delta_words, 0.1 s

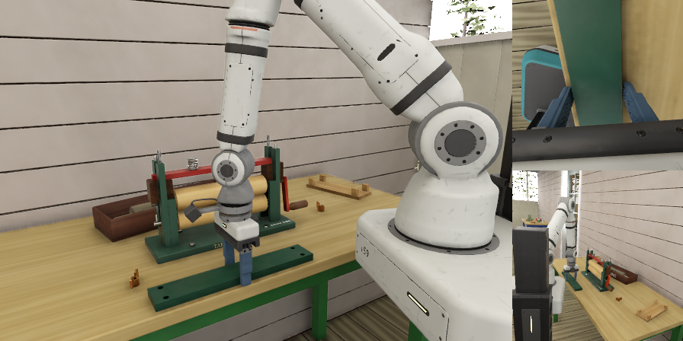R -47 377 657, 0 100 1, -49 -1 87, 63. Base. Camera 390, -1 24 97, 100 2 0

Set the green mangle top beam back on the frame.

R right 0 tipaway 0 close 16 B500500500
